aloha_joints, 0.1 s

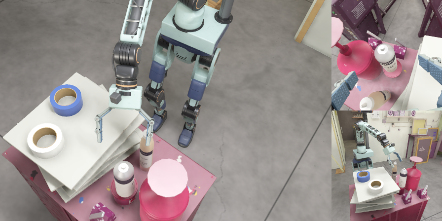R joints 17 41 35 72 -13 35 -14, 778 112 312, 59 28 -76, 42 -91 -1, 138. Torso joints 436. Camera 1181 398 1259, -51 -20 -84, -46 88 7
[0.298, 0.709, 0.610, 1.251, -0.234, 0.603, -0.236, 1.00, 0.436]

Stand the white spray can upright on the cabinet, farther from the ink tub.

[0.294, 0.718, 0.609, 1.244, -0.236, 0.603, -0.239, 1.00, 0.436]
